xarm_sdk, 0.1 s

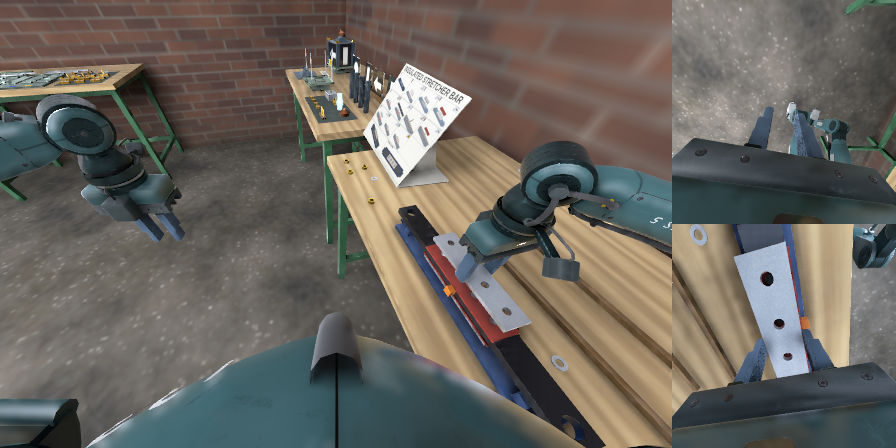R 338 -260 95, -1 0 -100, -27 96 0, 50. L 400 330 127, 1 0 -100, 5 -100 0, 30. Base. Head 0 46. Camera 110 0 453, 70 0 -72, 0 -100 0
right.set_servo_cartesian([337.5, -259.6, 95.2, 180.0, -0.4, -164.6])
right.set_gripper_position(383)
left.set_servo_cartesian([400.1, 329.6, 127.4, -180.0, -0.3, 3.1])
left.set_gripper_position(235)
base.move(0.0, 0.0, 0.0)
head.move(0.1, 45.9)

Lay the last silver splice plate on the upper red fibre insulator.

right.set_servo_cartesian([337.5, -258.6, 92.2, 179.9, -0.4, -164.5])
right.set_gripper_position(306)
left.set_servo_cartesian([399.6, 329.7, 127.3, -180.0, -0.3, 3.1])
base.move(0.2, 0.0, 0.0)
